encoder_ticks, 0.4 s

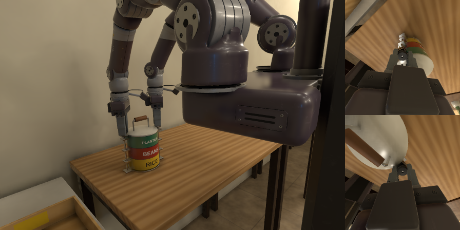R joints -14 46 29 73 -1 31 -37, 498 -82 175, 0 0 -100, 79 -62 0, 27. L joints -13 50 28 67 0 35 54, 520 80 176, 0 0 -100, 65 -76 0, 26. Torso joints 934. Base. Camera -151 535 444, 65 -72 -26, -75 -66 -3
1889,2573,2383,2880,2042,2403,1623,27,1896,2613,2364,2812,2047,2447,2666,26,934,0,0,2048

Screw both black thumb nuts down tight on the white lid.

1890,2572,2386,2879,2042,2401,2203,0,1894,2612,2364,2814,2041,2446,2088,0,934,0,0,2048
